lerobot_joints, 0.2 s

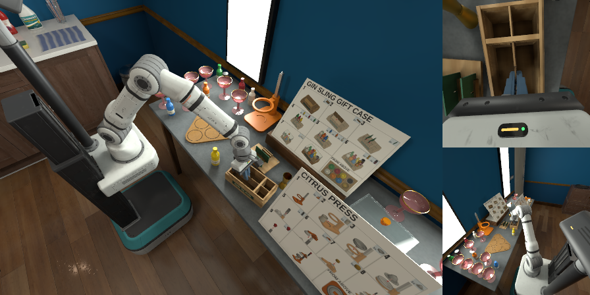R joints 54 34 97 -13 36 39, 398 -509 47, 3 -26 -97, -99 -11 0, 2. Torso joints 400. Base. Camera 8 -796 857, 40 47 -79, 77 -64 0
{"j1.pos": 53.8, "j2.pos": 34.4, "j3.pos": 97.0, "j4.pos": -12.6, "j5.pos": 35.8, "j6.pos": 39.2, "grip.pos": 2, "t1.pos": 400.5, "forward.pos": 0.0, "left.pos": 0.0, "turn_left.pos": 0.0}

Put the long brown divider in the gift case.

{"j1.pos": 53.9, "j2.pos": 34.5, "j3.pos": 96.9, "j4.pos": -12.5, "j5.pos": 35.8, "j6.pos": 39.0, "grip.pos": 13, "t1.pos": 400.4, "forward.pos": 0.0, "left.pos": 0.0, "turn_left.pos": 0.0}
